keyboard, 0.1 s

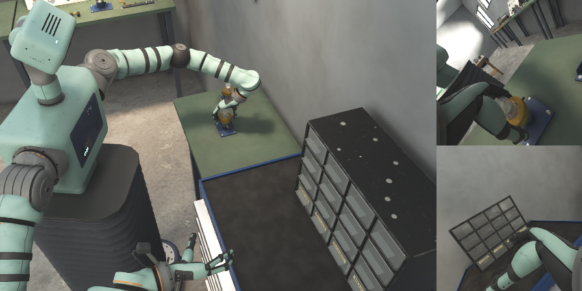R -43 766 429, 46 20 87, 89 -3 -46, 81, tips 13 -10 103, 18 89 104, 3 90 105. L -5 1001 1144, -1 100 1, 100 0 10, 60, tips 12 -3 105, 20 -75 105, 5 -76 106. Base. Camera 1069, -3 71 70, 100 4 0

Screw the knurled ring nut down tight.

L> q11
